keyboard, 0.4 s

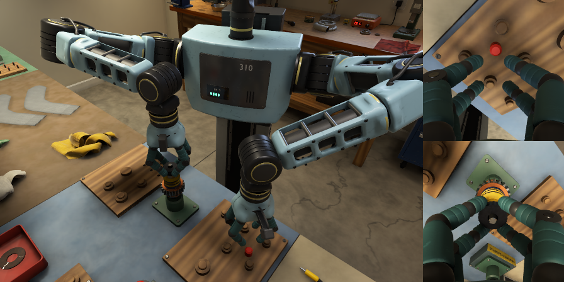R -100 452 480, 0 100 0, 100 0 0, 11, tips 19 -15 130, 19 13 130, -19 12 129, -19 -13 129. L 84 537 356, 0 100 0, -98 0 -18, 23, tips 19 20 131, 19 -20 131, -19 -20 131, -19 20 131. Base. Camera 1467, 0 61 79, 100 0 0

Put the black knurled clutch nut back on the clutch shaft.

R> q19 z17 thumb 0 -14 5 index 0 22 7 middle 0 22 7 ring 0 -21 6
